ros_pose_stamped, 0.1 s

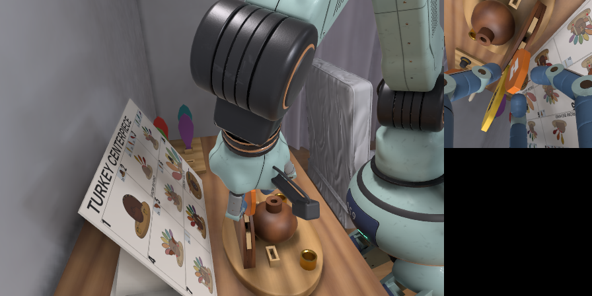R 365 206 217, -6 -51 -86, 100 -2 -6, 32, tips 0 -28 146, 19 12 146, -19 12 146. Base. Camera 427 559 481, -7 -88 -47, -99 11 -6
pose: {position: {x: 0.3649, y: 0.2056, z: 0.2168}, orientation: {x: 0.683, y: 0.681, z: -0.208, w: 0.164}}
gripper: {position: 0.0324}
thumb: {thumb_x: 0.0000, thumb_y: -0.0276, thumb_z: 0.1463}
index: {index_x: 0.0189, index_y: 0.0124, index_z: 0.1460}
middle: {middle_x: -0.0190, middle_y: 0.0118, middle_z: 0.1460}
base: {forward: 0.0000, left: 0.0000, turn_left: 0.000}

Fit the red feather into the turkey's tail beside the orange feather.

pose: {position: {x: 0.3678, y: 0.2069, z: 0.2448}, orientation: {x: 0.680, y: 0.684, z: -0.207, w: 0.165}}
gripper: {position: 0.0409}
thumb: {thumb_x: 0.0000, thumb_y: -0.0292, thumb_z: 0.1461}
index: {index_x: 0.0244, index_y: 0.0145, index_z: 0.1462}
middle: {middle_x: -0.0244, middle_y: 0.0144, middle_z: 0.1462}
